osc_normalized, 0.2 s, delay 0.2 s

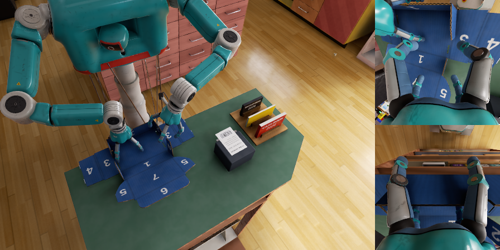R 399 -128 11, 2 0 -100, 65 76 2, 126, tips 0 -73 123, 73 0 123, 0 74 123, -74 0 123. L 461 29 109, -4 -39 -92, -80 56 -20, 95, tips 0 54 123, 54 0 123, 0 -54 123, -54 0 123. Base. Camera 1003 -132 918, -53 26 -81, 43 90 1

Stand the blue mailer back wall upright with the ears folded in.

[0.000, 0.000, 0.000, 0.000, 0.000, 0.000, -1.00, 0.000, 0.000, 0.000, 0.000, 0.000, 0.000, 0.000, 0.001, 0.006, 0.000, 0.000, 0.000, 0.098, -0.006, 0.048, -0.356, 0.048, 0.059, -0.48, 0.000, -0.007, 0.000, 0.000, 0.000, 0.000, 0.000, 0.000, 0.000, 0.000, 0.000, 0.000, 0.000, 0.000, 0.000]
